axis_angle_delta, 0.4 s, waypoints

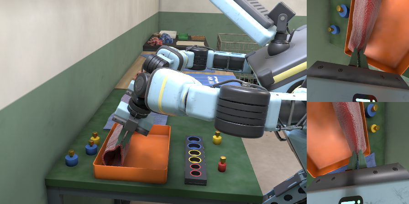R 627 44 100, 41 11 -91, 91 6 42, 6. L 608 263 98, 42 -4 -91, -91 -7 -41, 4. Base. Camera 391 1072 530, 14 -93 -33, -99 -16 2

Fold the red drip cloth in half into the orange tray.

right position: -2.1 -0.2 -1.8; rotation: 0.40 -0.85 0.35 0.1; gripper: 0.7
left position: -2.0 -0.1 -1.9; rotation: 0.37 -0.91 0.18 0.1; gripper: 0.0
base: 0.1 -0.1 0.0
